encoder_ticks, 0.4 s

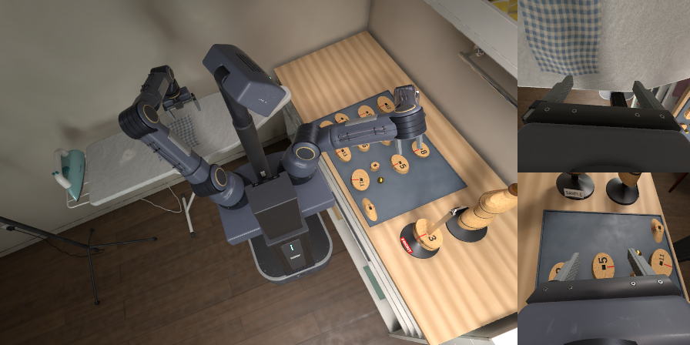R joints -56 -49 -112 95 -84 100 -39, -33 -604 128, -71 14 -69, -1 98 21, 86. L joints -16 17 -10 96 -18 70 13, 442 220 302, 0 0 -100, 0 -100 0, 110. Torso joints 526. Base. Camera -507 -2 1260, 48 1 -87, -31 -93 -19
1413,1486,778,3129,1091,3186,1609,86,1870,2241,1937,3142,1841,2848,2195,110,526,0,0,2048

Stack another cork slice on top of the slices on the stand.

1148,1422,685,2935,1059,3246,1683,86,1870,2242,1937,3142,1841,2849,2195,110,526,0,0,2048
